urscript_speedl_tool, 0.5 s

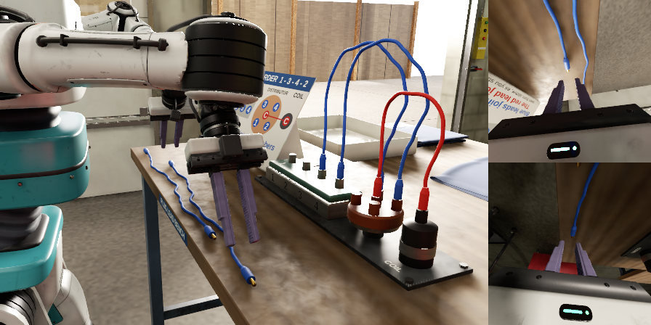R -2 307 618, 20 82 -54, 94 -1 33, 28. L -220 308 1243, -19 82 54, -94 0 -33, 28. Base. Camera 380, 0 28 96, 100 0 0

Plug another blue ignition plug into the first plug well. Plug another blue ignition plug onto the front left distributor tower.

speedl(in_tool([0.030, 0.010, 0.057, -0.01, 0.00, -0.01]), a=5) # right
rq_move(199) # right
speedl(in_tool([0.052, 0.001, 0.038, -0.01, 0.00, -0.01]), a=5) # left
rq_move(199) # left
set_base([0.000, 0.000, 0.000])
